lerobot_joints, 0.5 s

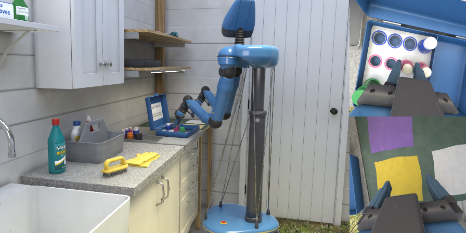R joints 43 10 119 18 -109 -33, 449 -465 112, 44 0 -90, 0 -100 0, 94. L joints -35 10 111 -13 -98 28, 497 -15 67, 44 -2 -90, -5 -100 0, 36. Torso joints 696. Base. Camera -253 2765 538, 26 -96 -14, -96 -26 1
{"right_j1.pos": 42.6, "right_j2.pos": 10.2, "right_j3.pos": 119.3, "right_j4.pos": 18.3, "right_j5.pos": -109.0, "right_j6.pos": -33.4, "right_grip.pos": 100, "left_j1.pos": -35.2, "left_j2.pos": 9.8, "left_j3.pos": 110.7, "left_j4.pos": -13.5, "left_j5.pos": -97.8, "left_j6.pos": 27.7, "left_grip.pos": 38, "t1.pos": 696.4, "forward.pos": 0.0, "left.pos": 0.0, "turn_left.pos": 0.0}

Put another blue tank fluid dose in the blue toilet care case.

{"right_j1.pos": 42.6, "right_j2.pos": 10.2, "right_j3.pos": 119.3, "right_j4.pos": 18.3, "right_j5.pos": -109.1, "right_j6.pos": -33.4, "right_grip.pos": 100, "left_j1.pos": -34.0, "left_j2.pos": 12.2, "left_j3.pos": 114.9, "left_j4.pos": -13.3, "left_j5.pos": -104.0, "left_j6.pos": 25.2, "left_grip.pos": 38, "t1.pos": 696.4, "forward.pos": -0.1, "left.pos": 0.2, "turn_left.pos": 0.0}
